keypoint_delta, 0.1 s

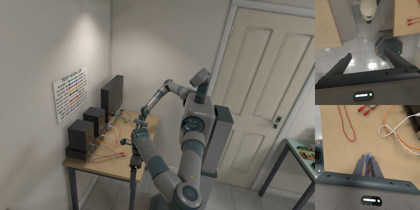R -66 1098 1433, -27 84 -48, -87 1 49, 24. L -9 803 717, 0 100 0, 16 0 99, 128. Base. Camera 1918, 6 46 89, 99 -13 0

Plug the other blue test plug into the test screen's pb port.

R500504499500499500500499500 L500500500 B500500500
